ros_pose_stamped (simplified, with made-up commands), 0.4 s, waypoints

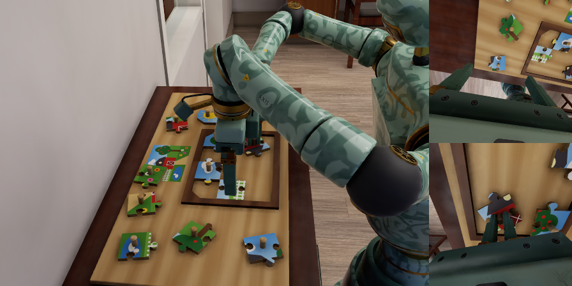R 462 -90 958, -1 0 -100, 96 26 -1, 13. L 475 286 1151, 0 0 -100, 0 -100 0, 110. Base. Camera 399 927 1655, 14 -81 -57, -99 -14 -5
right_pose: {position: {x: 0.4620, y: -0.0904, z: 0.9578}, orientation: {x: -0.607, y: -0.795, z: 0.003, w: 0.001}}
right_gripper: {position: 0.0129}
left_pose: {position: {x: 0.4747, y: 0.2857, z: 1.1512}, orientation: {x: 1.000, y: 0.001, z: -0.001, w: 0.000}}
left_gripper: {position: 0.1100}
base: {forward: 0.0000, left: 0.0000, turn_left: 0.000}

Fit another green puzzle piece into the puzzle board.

right_pose: {position: {x: 0.4624, y: -0.0882, z: 0.9861}, orientation: {x: -0.621, y: -0.784, z: 0.003, w: 0.001}}
right_gripper: {position: 0.0003}
left_pose: {position: {x: 0.4746, y: 0.2857, z: 1.1512}, orientation: {x: 1.000, y: 0.001, z: 0.000, w: 0.000}}
